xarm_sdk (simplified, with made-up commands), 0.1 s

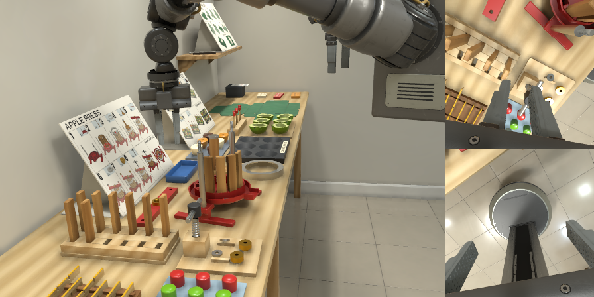R 281 -60 365, 0 0 -100, 0 -100 0, 110. L 519 414 253, 0 -1 -100, -81 -58 0, 24. Base. Camera -88 1142 511, 51 -81 -29, -85 -53 -5
right.set_servo_cartesian([280.6, -60.0, 365.2, -180.0, 0.0, 0.0])
right.set_gripper_position(850)
left.set_servo_cartesian([519.0, 414.1, 253.2, 179.8, -0.3, -54.2])
left.set_gripper_position(185)
base.move(0.0, 0.0, 0.0)

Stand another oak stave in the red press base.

right.set_servo_cartesian([281.2, -60.0, 365.2, -180.0, 0.0, 0.0])
left.set_servo_cartesian([519.7, 444.5, 208.9, 180.2, 0.0, -67.2])
